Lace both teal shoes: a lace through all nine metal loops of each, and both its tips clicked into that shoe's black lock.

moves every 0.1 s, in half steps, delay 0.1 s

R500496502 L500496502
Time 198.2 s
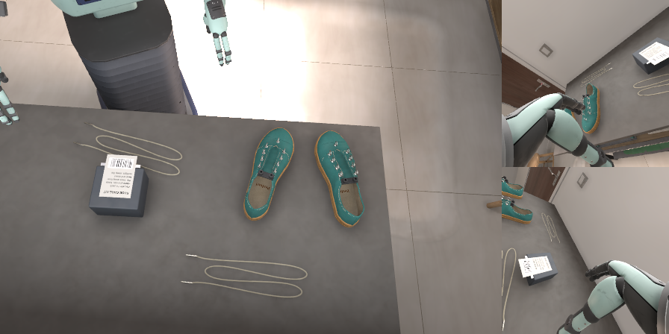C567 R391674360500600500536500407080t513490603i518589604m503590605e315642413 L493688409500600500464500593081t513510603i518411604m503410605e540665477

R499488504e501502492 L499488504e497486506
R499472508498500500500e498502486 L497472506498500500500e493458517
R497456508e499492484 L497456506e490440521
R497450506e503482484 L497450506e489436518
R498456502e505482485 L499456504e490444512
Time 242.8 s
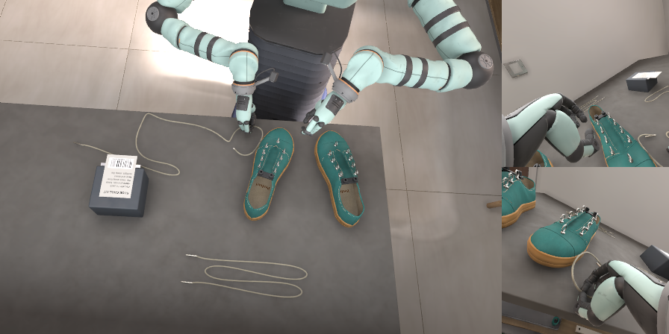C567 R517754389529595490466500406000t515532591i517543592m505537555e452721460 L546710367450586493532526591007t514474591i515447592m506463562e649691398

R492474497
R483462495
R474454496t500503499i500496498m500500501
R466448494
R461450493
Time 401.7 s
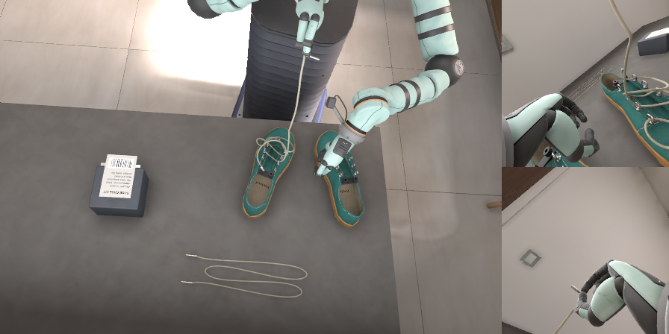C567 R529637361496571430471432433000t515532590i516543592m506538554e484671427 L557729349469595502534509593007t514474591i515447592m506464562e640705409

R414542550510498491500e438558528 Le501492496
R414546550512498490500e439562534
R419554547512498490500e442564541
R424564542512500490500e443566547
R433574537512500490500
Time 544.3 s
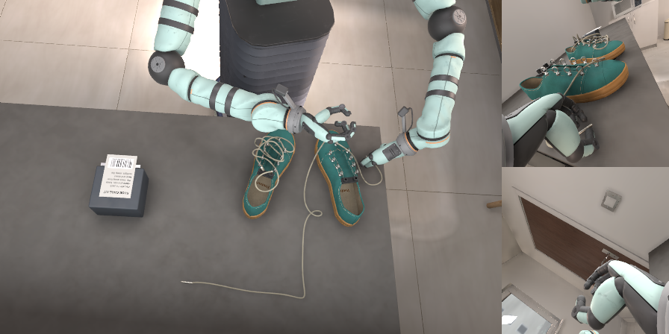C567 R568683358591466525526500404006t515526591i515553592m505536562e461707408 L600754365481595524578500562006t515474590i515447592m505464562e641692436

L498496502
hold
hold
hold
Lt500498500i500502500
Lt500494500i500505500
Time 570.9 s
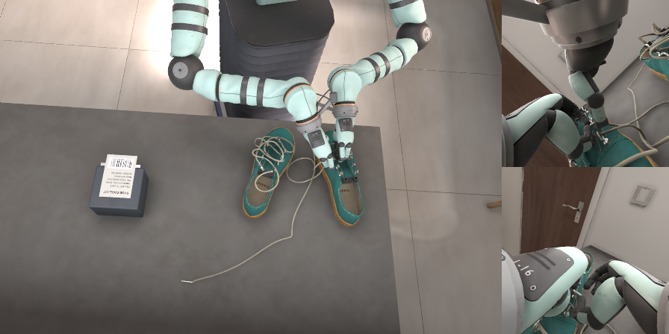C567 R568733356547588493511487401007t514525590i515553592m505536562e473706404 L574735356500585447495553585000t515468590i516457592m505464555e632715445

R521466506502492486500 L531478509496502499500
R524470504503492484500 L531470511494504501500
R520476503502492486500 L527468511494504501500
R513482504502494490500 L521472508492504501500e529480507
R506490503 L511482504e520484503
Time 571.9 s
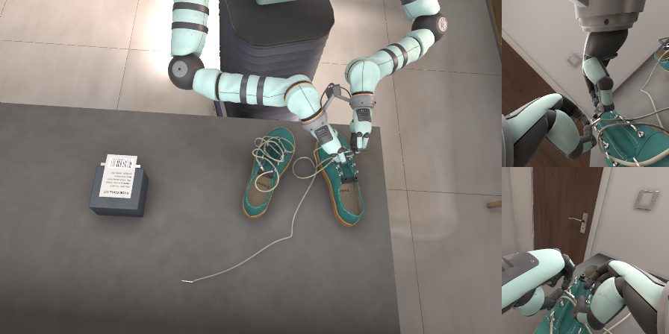C567 R574726357558581499516487402007t514525590i515553592m505536562e474705403 L582727358498582442497558582000t515468590i516457592m505463553e641710449

R502496502
R509500506503508509500
R515504509505514517500
R517508507506512515500
R517512505505508509500t500502500i500497500
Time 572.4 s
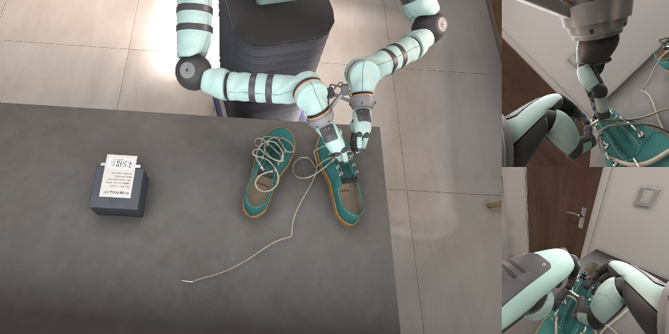C567 R576727357552586498511491401007t514525590i515553592m505536562e478704402 L582727358498582442497558582000t515468590i516457592m505463553e641710449

R510508504503504505500t500505500i501495500
R501500504504500501500i501495500
Ri501495499
R498496502502500500500t500502500i500495499
Rt500502500i500495500
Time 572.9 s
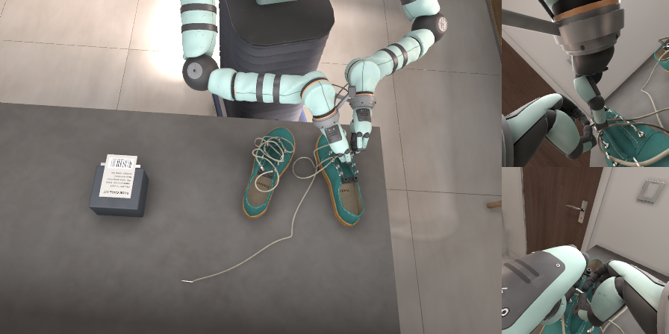C567 R578729358549587500509495401000t514530590i516546591m505536562e483704402 L582727358498582442497558582000t515468590i516457592m505463553e641710449

Rt500503500i500496500
Rt500504500
Rt501502499i501497499
Rt501504498i501495498m500500498
Ri501495497m500500497
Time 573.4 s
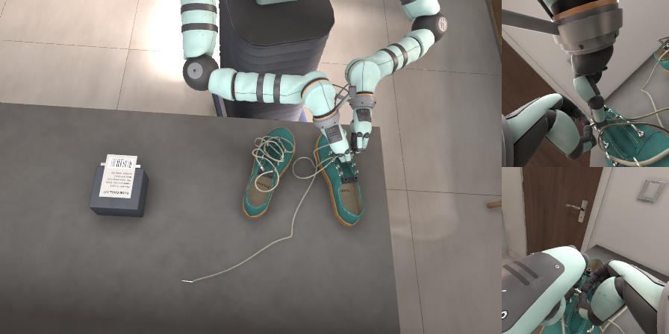C567 R578729358549587500509495401000t515532591i516543592m505536562e483704402 L582727358498582442497558582000t514469591i516457592m505463553e641710449

Lt501494497i501506496
Rm500500497 L498496502502500500500t500498499i500502499
Rt501505498i501495497 L498496502504500501500t500501500i500499500
Rt501506497m500500497 Lt500502500
Ri501494496 L502494502t500502500i500498500
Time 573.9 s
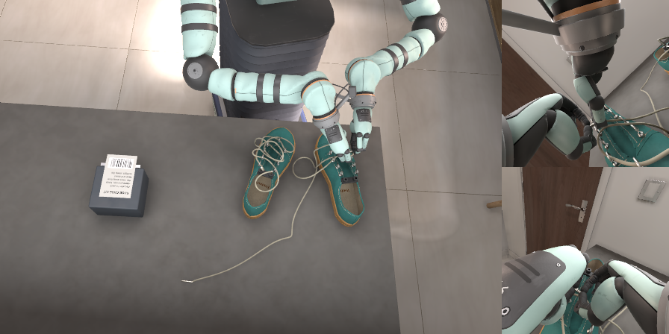C567 R578729358549587500509495401000t515532591i516543592m505536557e483704402 L582727358498583444497556583000t514469591i516457592m505463553e641710448

Rm500500497 L510484510502500502500t500503500i499497500
L518476515503502505500t500506500i499492500m500501502
Ri501495497m500500498 L521478510510504514500i499491500m500501505
R498496500498500502500 L520486501516506523500t500502500m500500505
R497496491487500504500m500501499 L519490495520506528500m500500505
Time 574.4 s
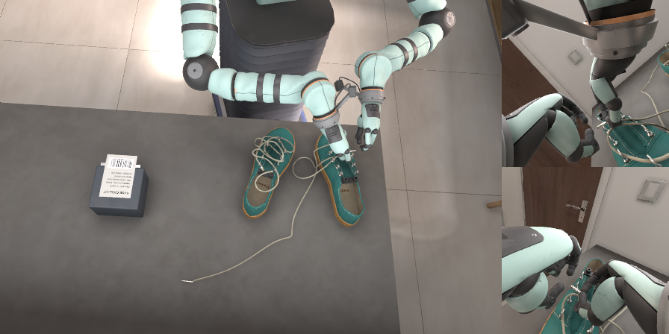C567 R578729358549587500509495401000t515532591i516543592m505536554e483704402 L586724360487586450494549587007t514475591i515447592m505464557e647706450

R494496485475500506500m500501499 L515492492522506528500m500500504
R495498483470500507500m500501499e496500499 L514494492522506528500m500500503
R494502485468500507500 L512496490524504526500m500500502
R494506485468500507500 L508500487527502521500
R496508487468500507500 L503504482530502517500m500500501
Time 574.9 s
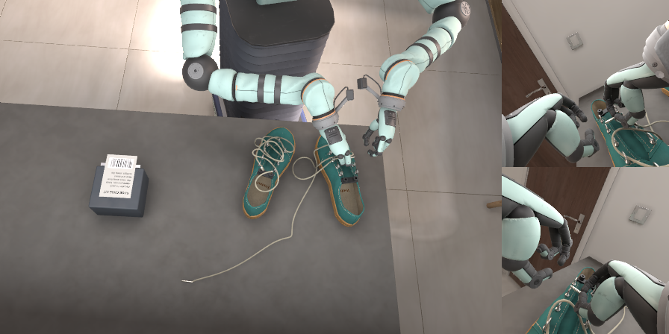C567 R576730352543587476510469405000t515532591i516543592m505538553e482705402 L589723357464589471488526596007t514475591i515446592m505464562e651698448

R496512489470500507500 L497510481533500510500
R497512491473498505500 L493514481534498504500
R497508495483498503500 L491516480533498499500
L491514482529498497500e467470456
L493506491519498497500
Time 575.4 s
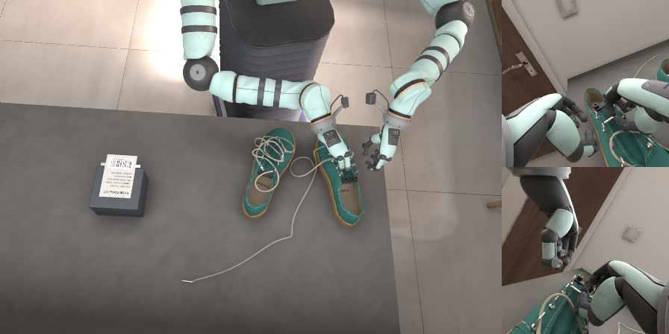C567 R576733349539583461513453413000t515532591i516543592m505538553e482708404 L588728352460591496486498599007t514475591i515446592m505464562e647691440

hold
R499496504
L502496502
hold
hold
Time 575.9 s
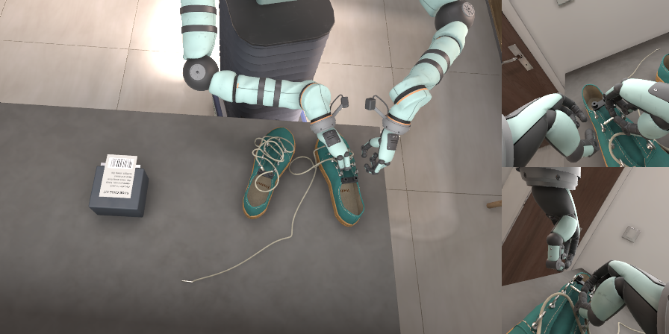C567 R576733349540583461513453413000t515532591i516543592m505538553e482708404 L588729352460592501486493599007t514475591i515446592m505464562e644688436

hold
R496496499
hold
hold
hold
R499500504 L493504503491496494500
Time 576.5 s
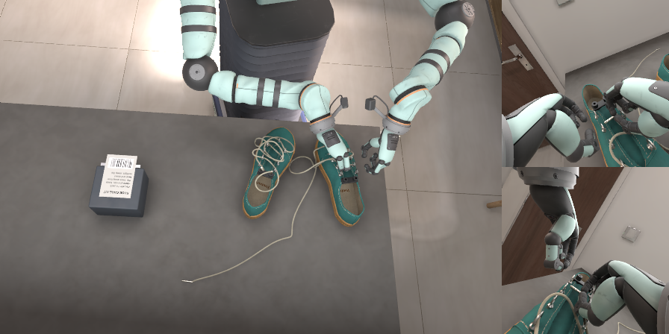C567 R576733349540583461513453413000t515532591i516543592m505538553e482708404 L588729352460592501486493599007t514475591i515446592m505464562e644688436

R501502504 L489510504484492489500
R507500505 L487512506482492489500
R515498507 L485512506481492491500
R519496507 L487514504485494493500
R517496507e519496497 L492514501
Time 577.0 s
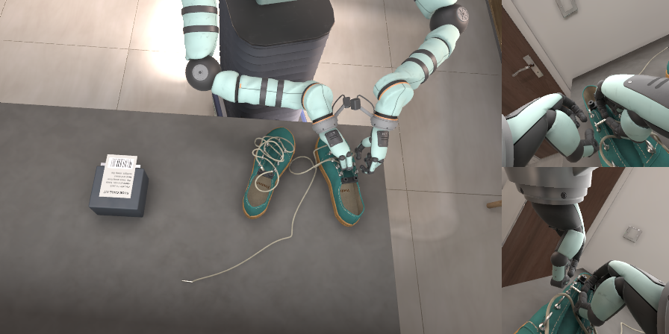C567 R579733350540583461513453413000t515532591i516543592m505538553e485708405 L585733352469594484479510597007t514474591i515446592m505464562e643694438

R510496504e513494496 L494508501498500498500
Re507496497
L498496502
hold
Lt501500500
hold
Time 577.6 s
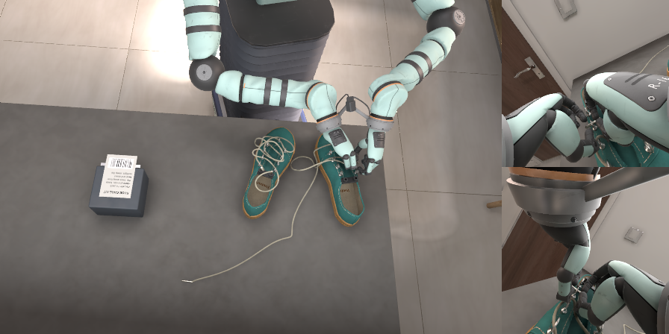C567 R580733350540583461513453413000t515532591i516543592m505538553e486708404 L585734351470594483479511597007t514474591i515446592m505464562e642695438

hold
hold
hold
hold
L498496502502500500500t500496500i500506500
L498498502504500501500i501506500
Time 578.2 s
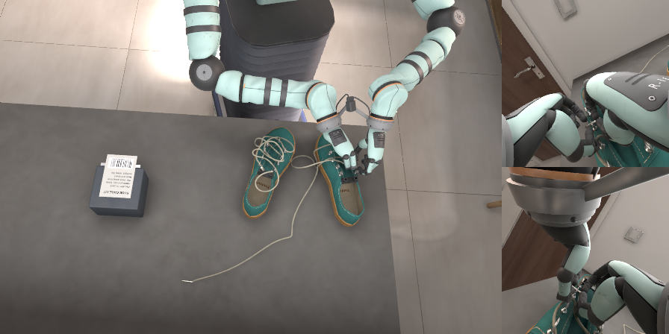C567 R580733350540583461513453413000t515532591i516543592m505538553e486708404 L585734351470594483479510597007t515474591i515446592m505464562e642695438

L498498502i501506500
Lt500498500i501506500
Lt500498500i500506499
Lt500497500i500506499
Lt500496500i500501500
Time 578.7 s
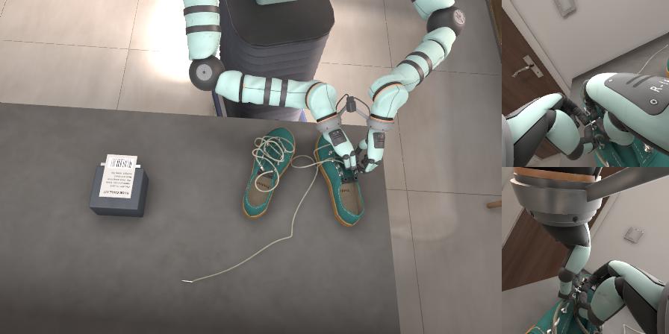C567 R580733350540583461513453413000t515532591i516543592m505538553e486708404 L585734351470594485479509597000t514470591i516456592m505464562e642695438

Lt500498499i500503499
R500496502500502500500 Lt501495497i501506496m500500498
Lt501492495i502509494m500500497
hold
Rt500505498 Lm500500497
